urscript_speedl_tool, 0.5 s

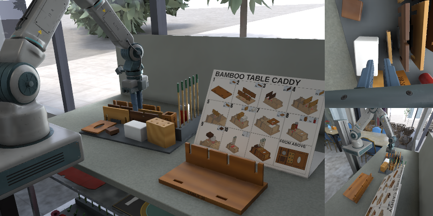R -129 418 1285, 0 100 -1, 58 0 82, 18. Base. Camera 1345, -2 32 95, 100 7 0

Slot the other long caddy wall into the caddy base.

speedl(in_tool([0.177, 0.167, -0.007, 0.00, -0.01, -0.04]), a=5)
rq_move(205)
set_base([0.000, 0.000, 0.000])
